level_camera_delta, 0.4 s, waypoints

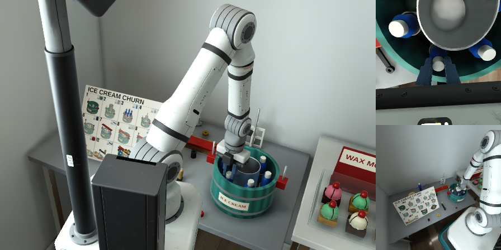R 208 959 1014, 0 100 0, 81 0 -58, 21. Base. Camera 1852, 4 59 80, 100 -6 0

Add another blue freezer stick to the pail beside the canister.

R500500500501500499513 B500500500
